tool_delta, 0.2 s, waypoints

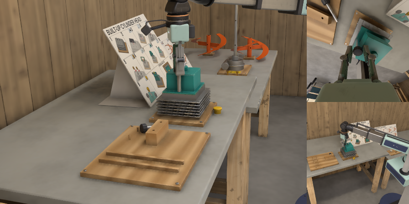R 62 296 1185, 0 100 0, -12 0 99, 31. Base. Camera 446, -1 32 95, 100 4 0

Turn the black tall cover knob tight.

R500500500500500500469 B500500500
